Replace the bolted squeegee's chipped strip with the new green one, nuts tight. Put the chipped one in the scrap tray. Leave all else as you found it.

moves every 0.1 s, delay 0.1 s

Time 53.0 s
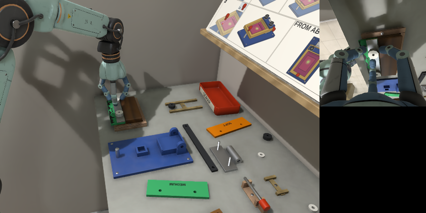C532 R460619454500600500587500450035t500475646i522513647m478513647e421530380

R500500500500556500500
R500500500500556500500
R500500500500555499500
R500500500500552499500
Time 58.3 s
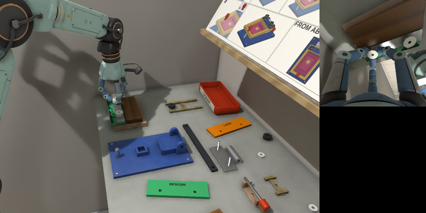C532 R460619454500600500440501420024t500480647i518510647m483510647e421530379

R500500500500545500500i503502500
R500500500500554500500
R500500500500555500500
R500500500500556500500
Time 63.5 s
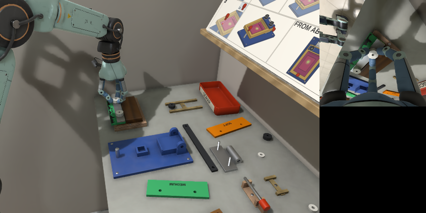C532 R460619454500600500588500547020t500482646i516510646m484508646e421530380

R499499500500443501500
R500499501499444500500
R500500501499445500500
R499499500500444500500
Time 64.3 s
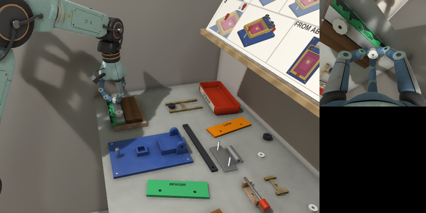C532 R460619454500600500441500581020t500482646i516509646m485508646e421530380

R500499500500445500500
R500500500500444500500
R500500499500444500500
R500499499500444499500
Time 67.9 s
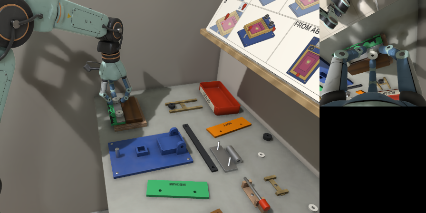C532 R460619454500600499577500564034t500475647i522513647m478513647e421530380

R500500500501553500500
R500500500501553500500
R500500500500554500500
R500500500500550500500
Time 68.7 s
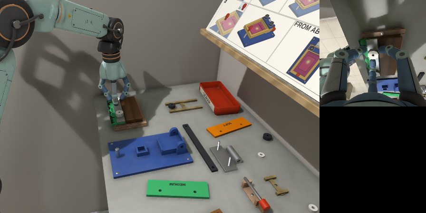C532 R460619454500600499593500463034t500475647i522513647m478513647e421530380

hold
R500500500500500500500
Rt500505500i495497500m505497500
hold
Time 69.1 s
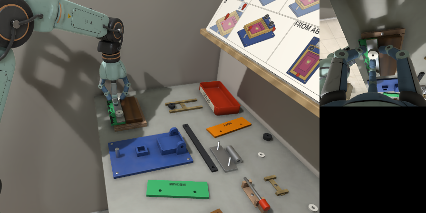C532 R460619454500600500593500462033t500476647i521512647m479512647e421530380

R500500499500499500500t500505500
Rt500505500i495497500m505497500
R500500499500499500500t500505500i499499500m501500500
Rt500505500
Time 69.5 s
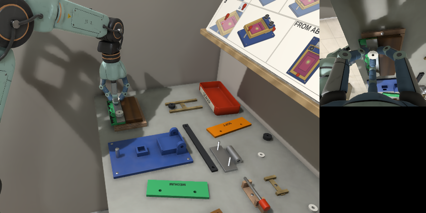C532 R460619454500600500593500463024t500481647i518510647m483510647e421530379

R500500500500495500500t500504497i492496496m507496496
R501500500499477500500t500509495i486492492m513492493
R501500500499458500500t500512493i481489489m518489490
R500500500500448500500t500513494i483490491
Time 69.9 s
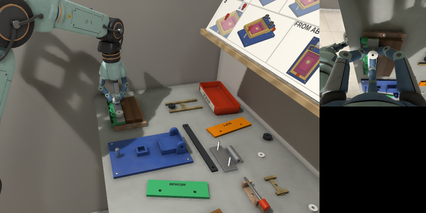C532 R460619454500600499599500487021t500482646i516509646m484509646e421530380

R500499500500447500500m516491491
R500499500500447500500
R500500500500447500500
R500499500500446500500
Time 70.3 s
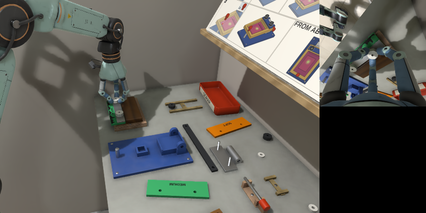C532 R460619454500600500571500570020t500482646i516509646m484509646e421530379

R500499500500447500500
R500499500500446500500
R500499500499448500500
R500500500499447500500
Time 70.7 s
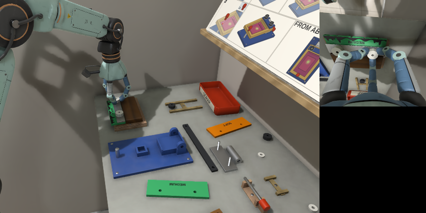C532 R460619454500600500509500600020t500482646i516509646m484509646e421530379

R500500500500447500500
R500499499500447500500i485489492
R500499499500448500500
R500499500500447500500
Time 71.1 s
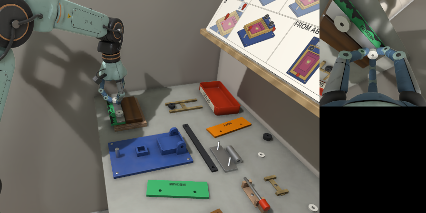C532 R460619454500600500428500569020t500482646i516509647m484509646e421530379

R500500500500447500500
R500500500500447499500
R500499500500446499500
R500499500499447500500
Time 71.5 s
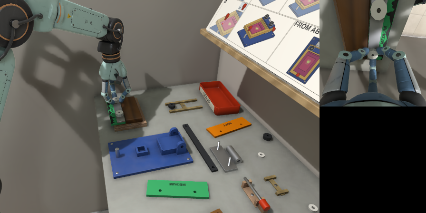C532 R460619454500600501400500495020t500482646i516509647m485509646e421530379

R500500500499447500500
R500500500500447500500
R500500500500450500500
R500500500500470500500
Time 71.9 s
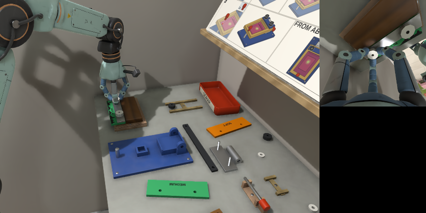C532 R460619454500600500427500432020t500482646i516509647m485509646e421530379

R500500500500490500500
hold
Ri484490490m514490492
hold
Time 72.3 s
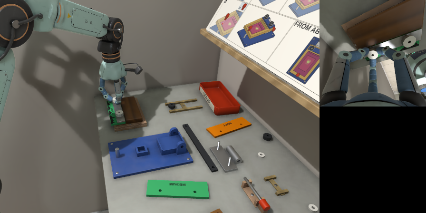C532 R460619454500600500440500420020t500482646i516509647m485509646e421530379

R500499500
R500498500
R500498500
R500498500
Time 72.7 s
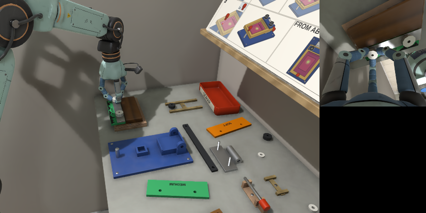C532 R460618454500600500440500420020t500482646i516509646m484509646e421530379

hold
Ri485489491m515491492
hold
hold
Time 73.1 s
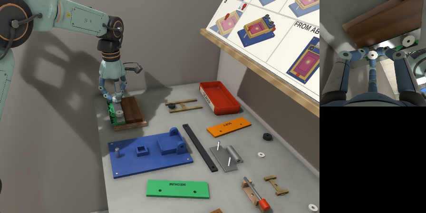C532 R460618454500600500440500420020t500482646i516509646m484509646e421530379

R502493501500505500500
R505486501500513500500
R510488503500528500500
R515494505500541500500
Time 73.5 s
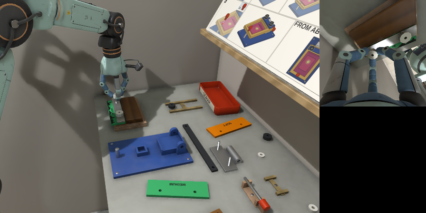C532 R463614454500600500423500436020t500482646i516509646m484509646e421530379

R518497505500548500500
R519497505501549500500
R519498505500550499500
R519500505500550500500
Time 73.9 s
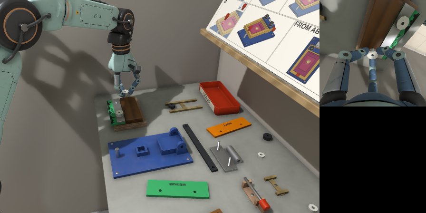C532 R471613456500600500400500504020t500482646i516509646m484509646e425533383

R519501506500551500500
R519502506500551500500
R519502506500551499500t500514493i486489492m514491493
R519501506500551499500
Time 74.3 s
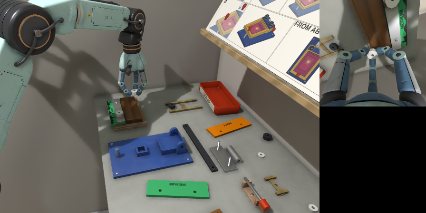C532 R479613459500600500432500573020t500482646i516509646m484509646e429537388

R519502506500550500500
R520503506501551500500
R518505505501549499500
R516509504501544499500
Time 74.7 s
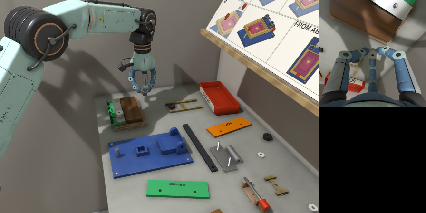C532 R488615461500600500501500600020t500482646i516509646m484509646e434542392

R511519503500530500500
R506526502500514500500
R502524501
R500517500
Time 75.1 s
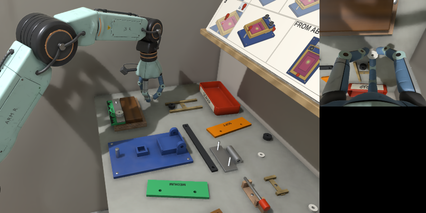C532 R491623462500600500529500596020t500482646i516508646m484509646e437546394

R499509500
R500503500
hold
R500500500500501500500
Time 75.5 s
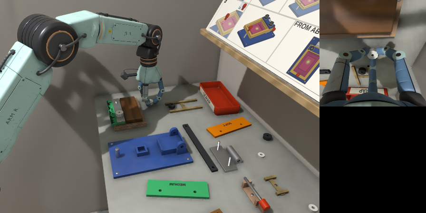C532 R491627462500600500529500596020t500482646i516508646m484509646e437546394

hold
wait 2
R500501500
R500502500
R500503500
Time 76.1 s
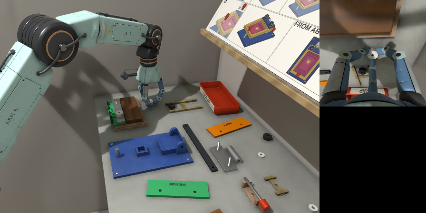C532 R491627462500600500530500595020t500482646i516508646m484509646e437546395

R500503500m514490492
R500503500
R500503500
R500503500
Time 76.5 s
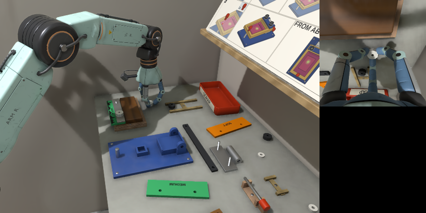C532 R491628462500600500530500595020t500482646i516508646m484509646e437546395

R500500500
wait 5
Rt500511495i489492494m510492495
Rt500504498i496497498m504497498
Rt500499500i501500500m499501500
R500498500t500497500i503502500m497502500
